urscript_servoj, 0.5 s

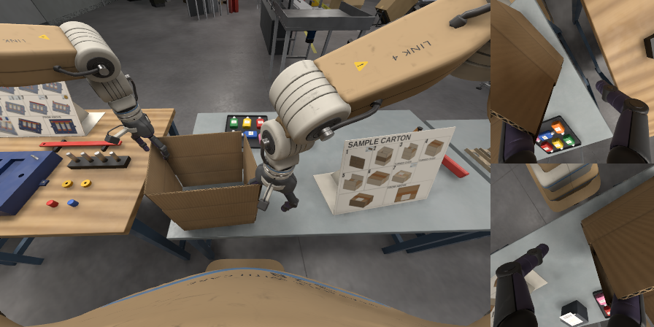R joints 117 0 -110 114 -61 16 141, 290 -65 220, -1 0 -100, 47 88 0, 69, tips 0 -44 146, 0 42 147. L joints 111 28 -122 78 -72 22 22, 467 307 219, 1 0 -100, 44 90 0, 70, tips 0 44 146, 0 -43 147. Torso joints 535. Base. Head 0 52. Camera 95 2 637, 61 0 -79, 0 -100 0
servoj([2.0421, 0.0054, -1.9258, 1.9966, -1.0639, 0.2784, 2.4670]) # right
rq_move(115) # right
set_thumb([0.000, -0.044, 0.146]) # right
set_index([0.000, 0.042, 0.147]) # right
servoj([1.9393, 0.4947, -2.1225, 1.3615, -1.2557, 0.3757, 0.3904]) # left
rq_move(114) # left
set_thumb([0.000, 0.044, 0.146]) # left
set_index([0.000, -0.043, 0.147]) # left
set_torso([0.535])
set_base([0.000, 0.000, 0.0000])
set_head([-0.0012, 0.9079])

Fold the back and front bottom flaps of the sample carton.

servoj([2.0386, -0.1391, -1.8719, 1.8973, -1.0807, 0.3050, 2.7006]) # right
rq_move(116) # right
set_index([0.000, 0.041, 0.147]) # right
servoj([1.9208, 0.3302, -2.1267, 1.2504, -1.2405, 0.4374, 0.2639]) # left
rq_move(116) # left
set_thumb([0.000, 0.045, 0.146]) # left
set_index([0.000, -0.042, 0.147]) # left
set_head([-0.0041, 0.9091])
